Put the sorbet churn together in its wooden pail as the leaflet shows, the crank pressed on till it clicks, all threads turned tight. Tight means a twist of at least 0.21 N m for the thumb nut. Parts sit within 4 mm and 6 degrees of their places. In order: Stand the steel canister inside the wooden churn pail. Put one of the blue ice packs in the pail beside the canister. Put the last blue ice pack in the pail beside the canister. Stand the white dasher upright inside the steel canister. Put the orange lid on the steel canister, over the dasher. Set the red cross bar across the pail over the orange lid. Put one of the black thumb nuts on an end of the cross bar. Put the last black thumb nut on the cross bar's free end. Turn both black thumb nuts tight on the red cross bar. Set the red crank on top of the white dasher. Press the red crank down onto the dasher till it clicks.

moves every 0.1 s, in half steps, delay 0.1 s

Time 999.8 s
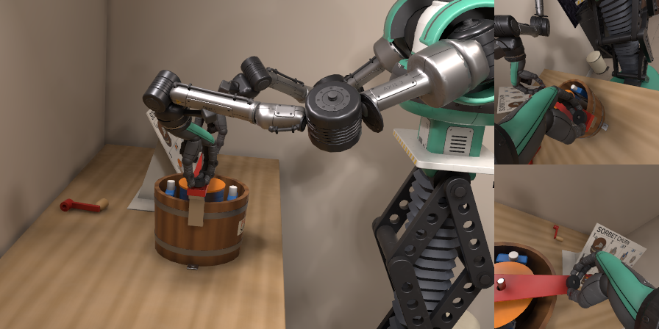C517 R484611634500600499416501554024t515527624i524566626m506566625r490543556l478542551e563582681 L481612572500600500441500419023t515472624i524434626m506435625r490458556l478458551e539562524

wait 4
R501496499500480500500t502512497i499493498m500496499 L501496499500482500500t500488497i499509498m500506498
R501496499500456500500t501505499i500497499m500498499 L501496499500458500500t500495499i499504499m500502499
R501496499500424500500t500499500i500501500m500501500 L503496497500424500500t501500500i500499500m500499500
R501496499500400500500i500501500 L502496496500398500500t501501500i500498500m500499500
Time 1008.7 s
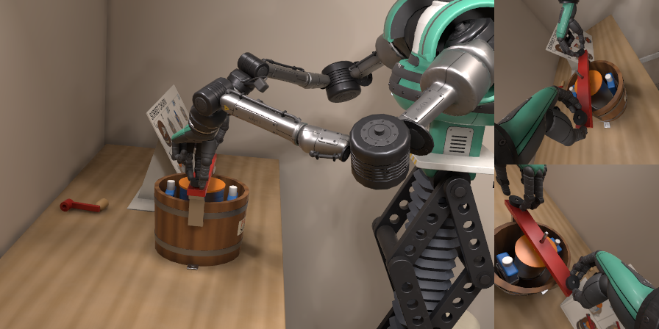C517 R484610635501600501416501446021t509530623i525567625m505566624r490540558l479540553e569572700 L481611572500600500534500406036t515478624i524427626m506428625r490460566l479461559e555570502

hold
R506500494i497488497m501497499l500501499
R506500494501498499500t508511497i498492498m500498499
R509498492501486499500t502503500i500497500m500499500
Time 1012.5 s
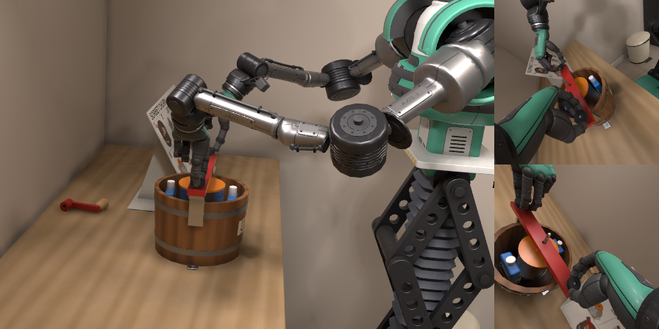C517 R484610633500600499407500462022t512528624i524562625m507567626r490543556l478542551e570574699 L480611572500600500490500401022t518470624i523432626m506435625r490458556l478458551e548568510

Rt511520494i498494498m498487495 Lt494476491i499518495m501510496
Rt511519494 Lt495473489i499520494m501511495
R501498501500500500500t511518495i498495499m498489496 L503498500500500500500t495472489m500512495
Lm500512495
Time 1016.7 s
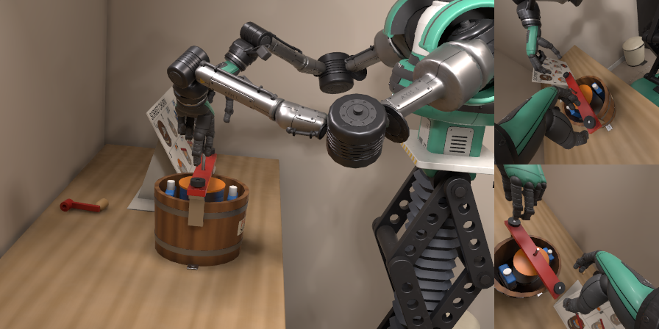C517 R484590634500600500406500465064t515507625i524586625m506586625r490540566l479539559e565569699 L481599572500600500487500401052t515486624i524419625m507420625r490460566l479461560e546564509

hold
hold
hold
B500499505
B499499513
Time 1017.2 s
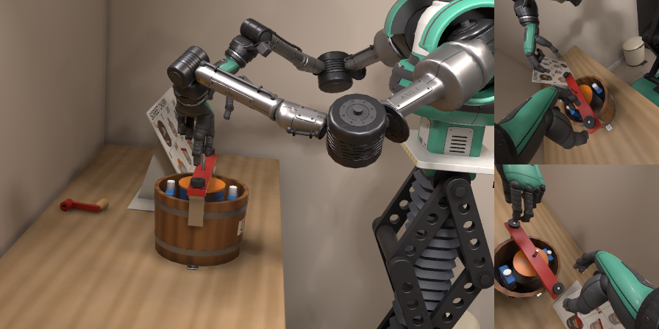C517 R484590634501600500406500465064t515507624i524586625m506586625r490540566l479539559e565568698 L481599572500600500487500401052t515486624i524419625m507420625r490460566l479461560e546564509

B498498524
B497497533
L501498499 B496495543
B495494552
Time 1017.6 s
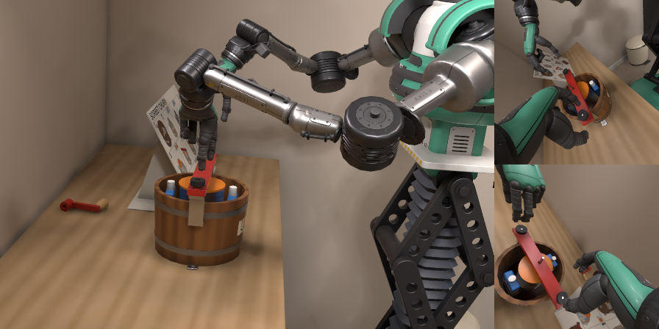C517 R482590626501600500409500458064t515507624i524586625m506586625r490540566l479539559e560568697 L484599564500600500495500400052t515486624i524419625m507420625r490460566l479461560e552564507

B494493560
B494493567
B494492573
B494492578
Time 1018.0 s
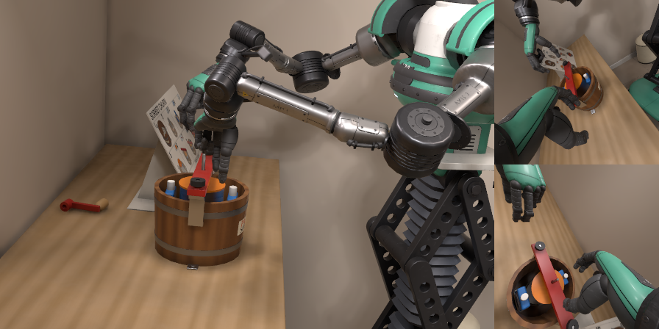C517 R482590603501600500419500441064t515507624i524586625m506586625r490540566l479539559e542568687 L496599543500600500515500401052t515486624i524419625m507420625r490460566l479461560e576564500

B493491582
B493491585
B493490587
B493490587
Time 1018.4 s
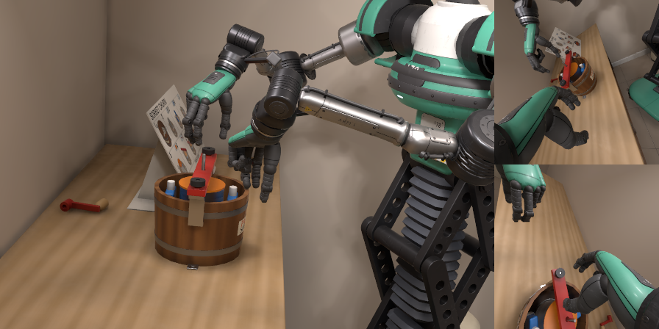C517 R486590580501600500433500426064t515507624i524586625m506586625r490540566l479539559e530568677 L512599524500600500535500406052t515486624i524419625m507420625r490460566l479461560e595564498

B492491586
B493491584
B493491580
B494492576
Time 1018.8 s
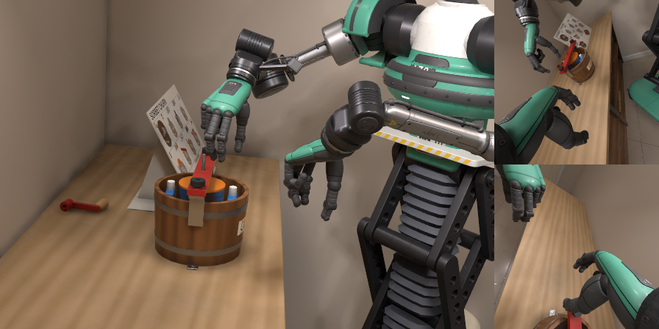C517 R496590555501600500453500412064t515507624i524586625m506586625r490540566l479539559e516568659 L536599507500600500556500417052t515486624i524419625m507420625r490460566l479461560e623564502

B494493570
B495493564
B495494556
B496495548
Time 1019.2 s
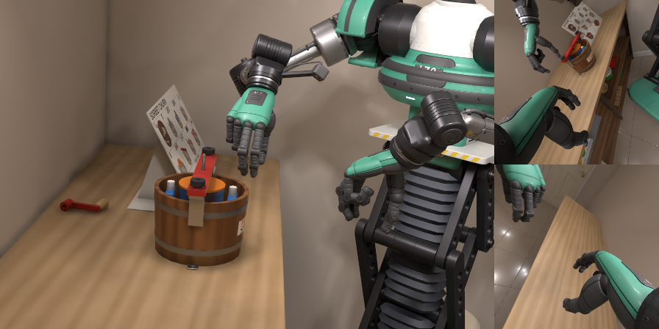C517 R510590536501600500473500404064t515507624i524586625m506586625r490540566l479539559e506568639 L559599497500600500572500431052t515486624i524419625m507420625r490460566l479461560e648564512

B496496539
B497497530
B498498520
B499499510
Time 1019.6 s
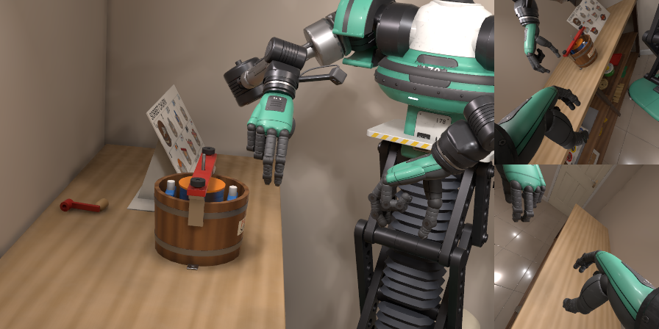C517 R517590529501600500481500402064t515507624i524586625m506586625r490540566l479539559e505568632 L569599494500600500578500437052t515486624i524419625m507420625r490460566l479461560e656564517

hold
hold
R476506515503506500500
R447512531503512500500
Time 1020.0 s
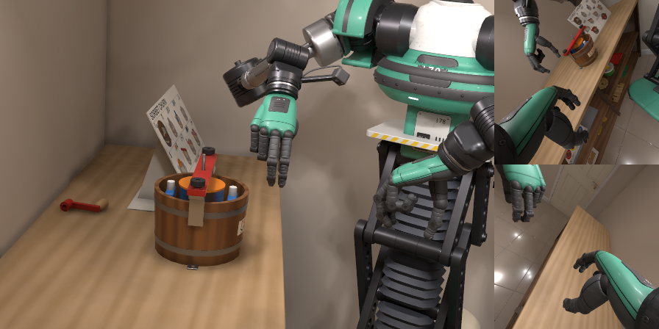C517 R518590528501600500482500402064t515507624i524586625m506586625r490540566l479539559e504568630 L570599494500600500579500438052t515486624i524419625m507420625r490460566l479461560e657564518

R415518550506520500500
R398522561507524502500
R387524566507526502500
R387526566507526502500
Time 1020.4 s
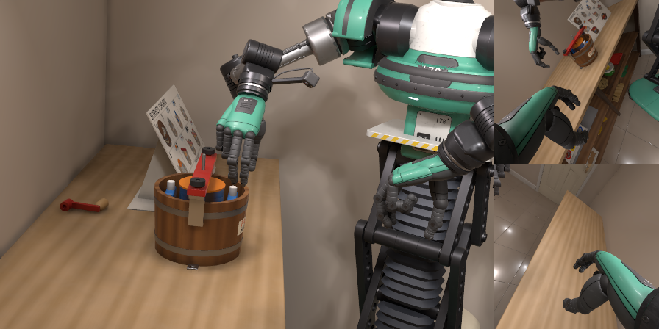C517 R500594539501600504468504405064t515507624i524586625m506586625r490540566l479539559e502567640 L570599494500600500579500438052t515486624i524419625m507420625r490460566l479461560e657564518

R387526566507526502500
R387526566510526502500
R388526568508528503500
R391528568508530503500
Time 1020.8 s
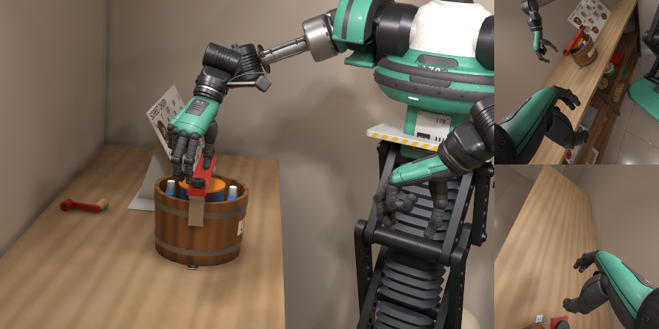C517 R477599552501600510451509413064t515507624i524586625m506586625r490540566l479539559e500562651 L570599494500600500579500438052t515486624i524419625m507420625r490460566l479461560e657564518

R396534574508534503500
R403538578507540504500e498480532
R412544584508546506500
R417550590508550509500
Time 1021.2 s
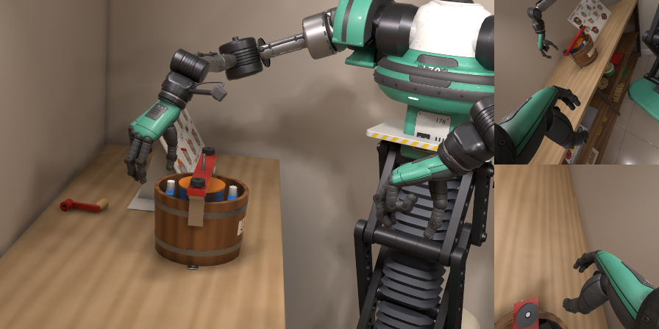C517 R456606568502599514430512429064t515507624i524586625m506586625r490540566l479539559e499559658 L570599494500600500579500438052t515486624i524419625m507420625r490460566l479461560e657564518

R423554593508554509500
R424556594508556509500
R427556594508554509500
R431556599508550509500
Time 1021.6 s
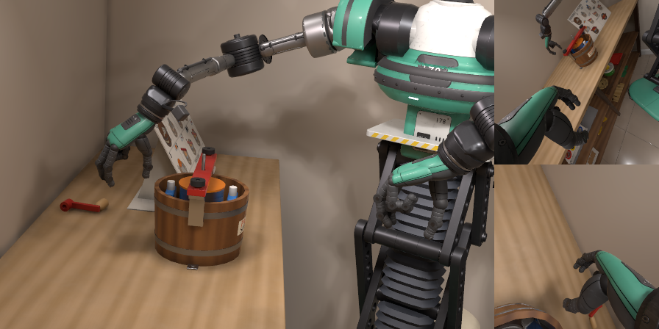C517 R439619589504598519407511465064t515507624i524586625m506586625r490540566l479539559e500558664 L570599494500600500579500438052t515486624i524419625m507420625r490460566l479461560e657564518

R438556600507546507500
R445556605507540507500
R452556609504534507500
R457556612504528507500
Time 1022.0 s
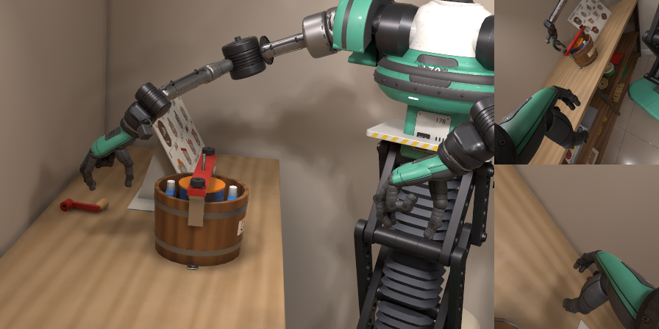C517 R428629608505597522401507491064t515507624i524586625m506586625r490540566l479539559e501559665 L570599494500600500579500438052t515486624i524419625m507420625r490460566l479461560e657564518

R460558615504526507500
R462556614504524507500
R463552607503524506500e504504504
R468546594503522506500
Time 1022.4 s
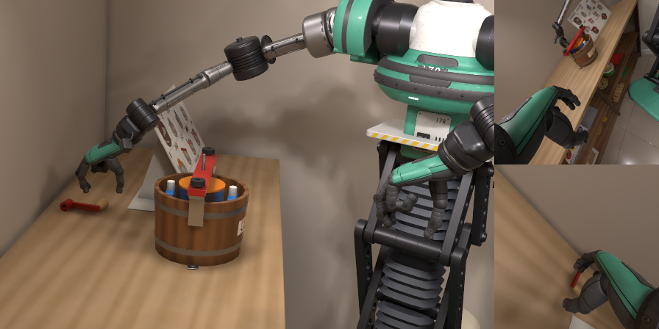C517 R420641631505597523401503510064t515507624i524586625m506586625r490540566l479539559e503560669 L570599494500600500579500438052t515486624i524419625m507420625r490460566l479461560e657564518

R474536574501518504500
R483526555501512504500
R489514529
R497504511
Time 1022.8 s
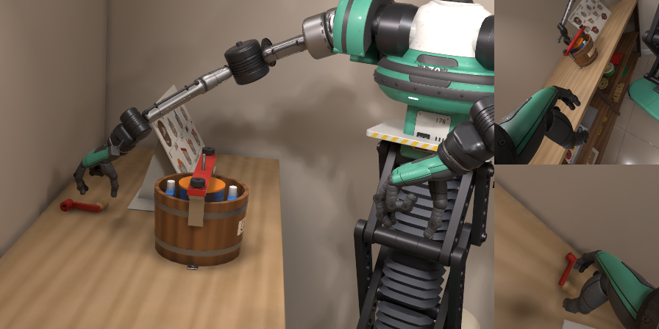C517 R415648646505597523402500521064t515507624i524586625m506586625r490540566l479539559e504562668 L570599494500600500579500438052t515486624i524419625m507420625r490460566l479461560e657564518

hold
hold
hold
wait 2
R502510514500502500500t500505500i500495500m500495500
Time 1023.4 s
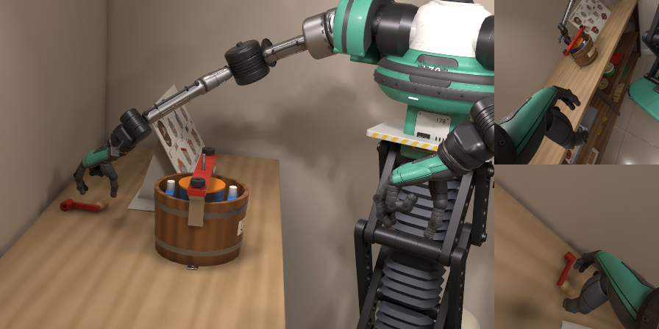C517 R415648646505597523402500521064t515507624i524586625m506586625r490540566l479539559e504562668 L570599494500600500579500438052t515486624i524419625m507420625r490460566l479461560e657564518

R505520526
R506532527500502500500t500505500i500495500m500495500
R504538518500502500500t500504500i500495500m500495500
R503538511t500504500i500495500m500495500
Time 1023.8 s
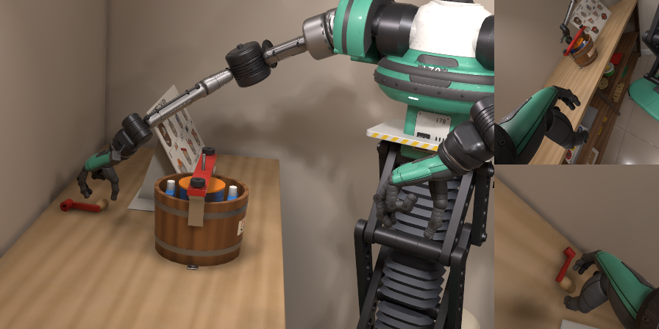C517 R416652650505597523403500522053t515512625i524581625m506581625r490540566l479539559e504563668 L570599494500600500579500438052t515486624i524419625m507420625r490460566l479461560e657564518

R501532504t500504500i500495500m500495500
R501520501t500504500i500495500m500495500
Rt500504500i500495500m500495500
Rt500504500i500495500m500495500
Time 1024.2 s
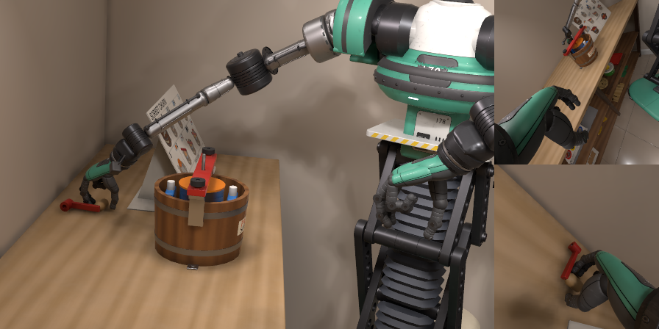C517 R416658651506597523403500523042t515517625i524574625m506574625r490540566l479539559e505568664 L570599494500600500579500438052t515486624i524419625m507420625r490460566l479461560e657564518

Rt500504500i500495500m500495500
Rt500505500i500495500m500495500
Rt500505500i500495500m500495500
Rt500505500i500495500m500495500
